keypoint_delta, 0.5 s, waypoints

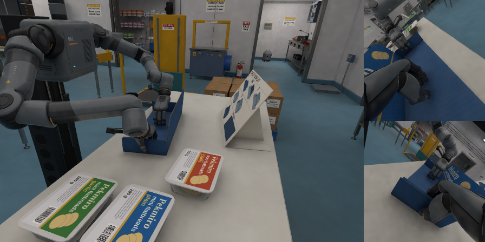R -135 446 717, 3 98 19, 13 -19 97, 4, tips 16 37 122, 24 57 123, 6 58 122, -14 59 120. L -106 458 991, 1 100 0, 13 0 99, 21, tips 17 -29 123, 25 -67 124, 6 -67 124, -14 -68 121. Base. Camera 476, 1 42 91, 100 -3 0

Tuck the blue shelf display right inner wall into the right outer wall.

R505506531493498446492509438t505527488i499484493m500494497r500497500 L500510503498500504497500495t500502501i500500500m500500500r500501501 B500500500
